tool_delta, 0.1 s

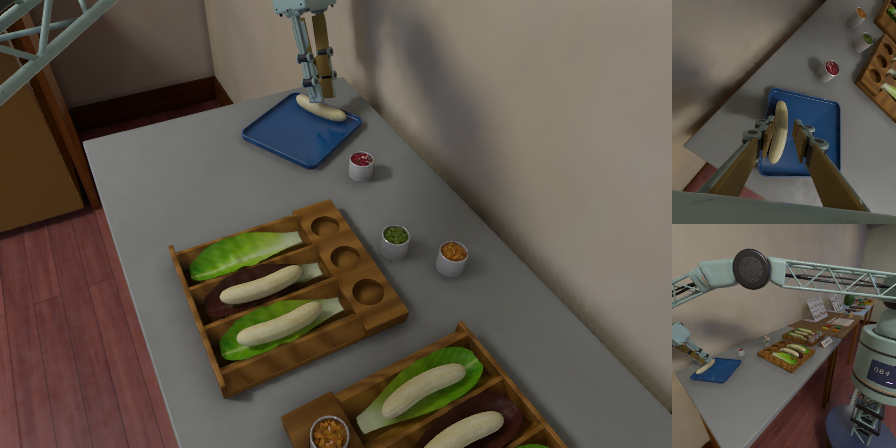R -8 621 991, 21 89 -41, -54 -25 -80, 36. Base. Camera 689, 3 73 69, 100 -4 0

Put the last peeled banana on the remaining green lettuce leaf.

R498496516501500500501 B500500500
